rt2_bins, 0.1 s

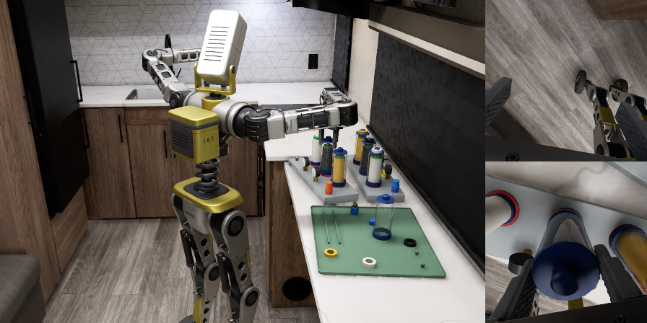R 489 -180 176, 0 0 -100, -1 -100 0, 58. L 358 396 296, 0 0 -100, 0 -100 0, 110. Base. Camera -1020 -1314 862, 62 69 -38, 74 -67 -1

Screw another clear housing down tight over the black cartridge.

0 128 128 128 128 128 86 125 128 128 128 128 128 128 0 128 128 128
